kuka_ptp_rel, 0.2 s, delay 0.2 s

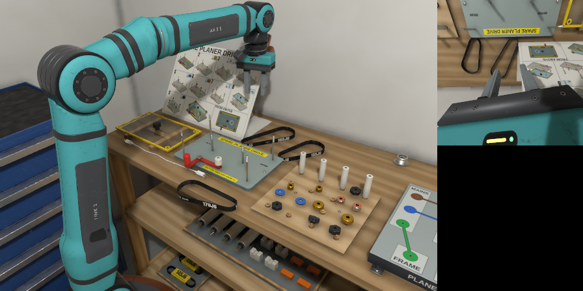R joints 18 4 88 0 88 -17, 670 -195 192, 0 0 -100, 1 100 0, 42. Camera -297 -589 612, 75 42 -51, 46 -89 -5

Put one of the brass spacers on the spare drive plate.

PTP_REL {A1 4.55, A2 -1.21, A3 1.28, A4 0.01, A5 -0.49, A6 -0.49}
GRIP(32.1)
